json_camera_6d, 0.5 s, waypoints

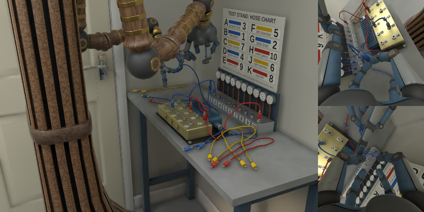R 192 -232 1514, 7 62 78, 94 -30 16, 50, tips 0 -33 178, 36 0 179, 0 36 179, -36 0 179. L 85 -165 1614, 45 86 -24, -78 25 -57, 0, tips 0 9 162, 121 1 176, 0 -10 162, -125 0 174. Camera 1485, -3 -93 -38
{"right": {"position": [0.192, -0.232, 1.514], "rotation": [-0.328, -0.725, 0.606, 0.942, -0.296, 0.157], "gripper": 0.050, "thumb": [0.000, -0.033, 0.178], "index": [0.036, 0.000, 0.179], "middle": [0.000, 0.036, 0.179], "ring": [-0.036, 0.000, 0.179]}, "left": {"position": [0.085, -0.165, 1.614], "rotation": [0.433, -0.450, -0.782, -0.781, 0.247, -0.574], "gripper": 0.000, "thumb": [0.000, 0.009, 0.162], "index": [0.121, 0.001, 0.176], "middle": [0.000, -0.010, 0.162], "ring": [-0.125, 0.000, 0.174]}}

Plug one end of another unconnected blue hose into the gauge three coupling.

{"right": {"position": [0.181, -0.238, 1.499], "rotation": [-0.579, -0.734, 0.356, 0.811, -0.472, 0.346], "gripper": 0.055, "thumb": [0.000, -0.039, 0.180], "index": [0.036, 0.000, 0.179], "middle": [0.000, 0.037, 0.179], "ring": [-0.036, 0.000, 0.179]}, "left": {"position": [0.098, -0.176, 1.598], "rotation": [0.417, -0.451, -0.789, -0.791, 0.247, -0.560], "gripper": 0.000, "thumb": [0.000, -0.009, 0.145], "index": [0.129, 0.000, 0.171], "middle": [0.000, 0.016, 0.137], "ring": [-0.129, 0.000, 0.171]}}
